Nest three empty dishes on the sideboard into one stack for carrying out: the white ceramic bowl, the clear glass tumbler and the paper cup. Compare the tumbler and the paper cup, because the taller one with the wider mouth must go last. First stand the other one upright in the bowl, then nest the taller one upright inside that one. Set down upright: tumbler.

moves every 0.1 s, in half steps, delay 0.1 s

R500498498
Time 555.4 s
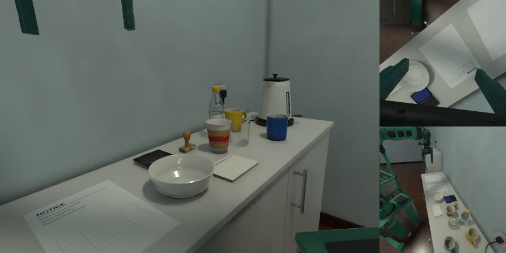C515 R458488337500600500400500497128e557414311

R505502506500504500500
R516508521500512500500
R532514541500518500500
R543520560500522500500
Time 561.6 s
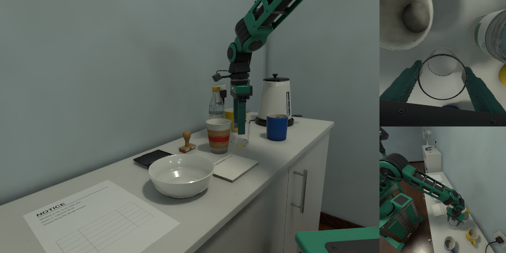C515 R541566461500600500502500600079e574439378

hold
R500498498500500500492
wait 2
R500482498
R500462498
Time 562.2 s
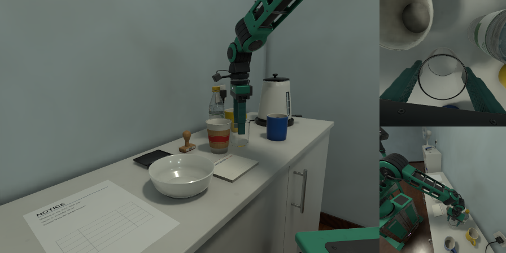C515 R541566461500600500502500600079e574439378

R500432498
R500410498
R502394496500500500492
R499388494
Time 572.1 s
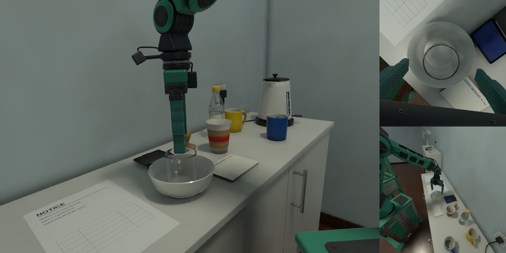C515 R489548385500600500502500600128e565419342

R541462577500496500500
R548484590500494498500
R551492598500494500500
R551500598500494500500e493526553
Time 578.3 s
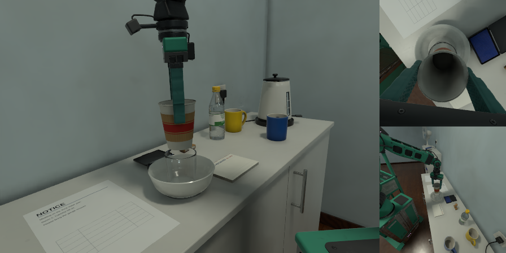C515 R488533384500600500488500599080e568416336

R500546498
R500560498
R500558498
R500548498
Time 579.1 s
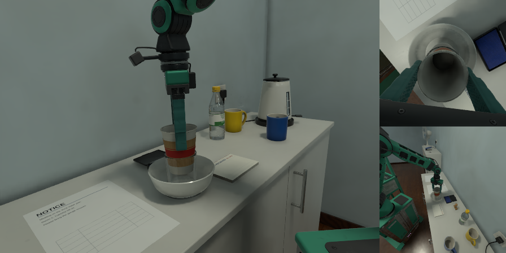C515 R488549384500600500488500599080e563420342

hold
hold
R500498498
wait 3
R500498498500500500540
R500498498500500500540
R500498498500500500540
R500498498500500500540
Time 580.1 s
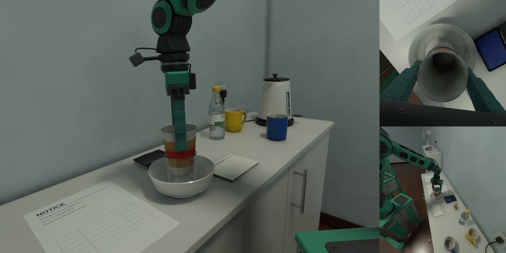C515 R488549384500600500488500599080e563420342

R500498498500500500540
R500498498500500500512
hold
hold
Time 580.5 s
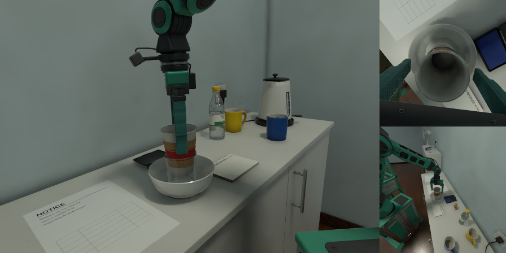C515 R488549384500600500488500599120e563420342

hold
hold
R500492498
R500472498
R500446496
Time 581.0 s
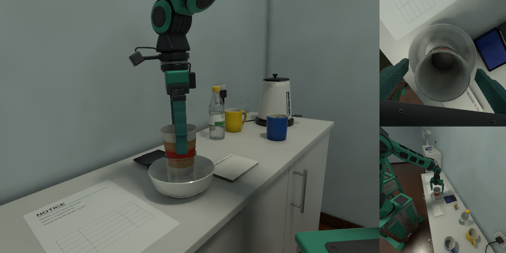C515 R488548384500600500488500599128e563420342

R502418496
R500400498
R500394498
R500404498
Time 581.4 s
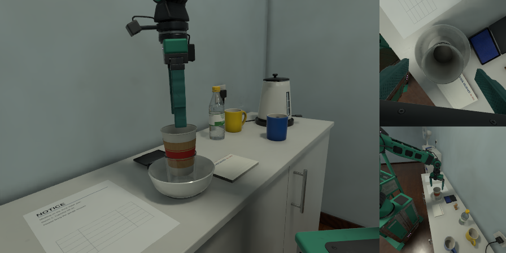C515 R488531384500600500488500599128e568416337

R502422498
R500448498500500500500
R500476496
hold
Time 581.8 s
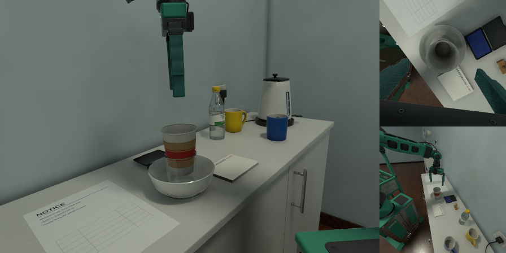C515 R488517384500600500488500599128e571413332

R500500498
hold
hold
hold
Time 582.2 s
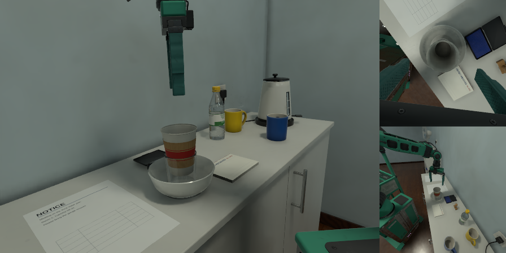C515 R488517384500600500488500599128e572413332

hold
R500500498
hold
hold
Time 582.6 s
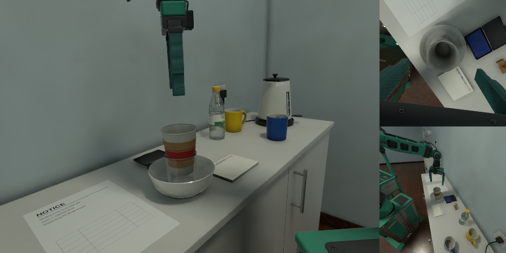C515 R488517384500600500488500599128e571413332

hold
hold
hold
hold
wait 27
done
